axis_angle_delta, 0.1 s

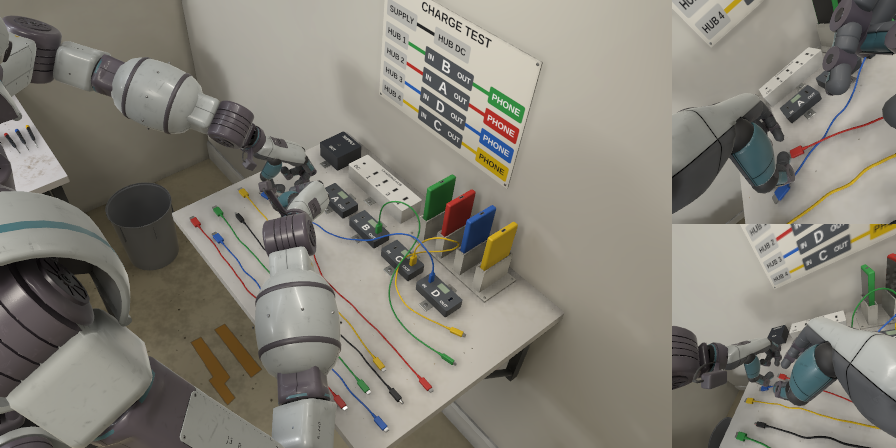R 569 149 940, -1 84 -54, 100 -2 -6, 14, tips 22 34 153, 23 82 154, 9 55 93. L 643 257 837, 0 0 -100, -98 18 0, 11, tips 24 -36 133, 26 -80 135, 9 -54 92. Base. Camera 73 -696 1882, 41 55 -73, 80 -60 0

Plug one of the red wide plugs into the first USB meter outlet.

right position: 0.1 -0.1 -0.2; rotation: 0.00 0.00 -1.00 1.8; thumb: 0.0 0.0 0.0; index: 0.0 0.0 0.0; middle: 0.0 0.0 -0.1
left position: 0.0 0.0 -0.5; rotation: 0.00 0.00 -1.00 1.0; gripper: 1.1; thumb: 0.0 0.1 0.0; index: 0.0 0.0 0.0; middle: 0.0 0.0 0.0
base: 0.0 0.0 0.0
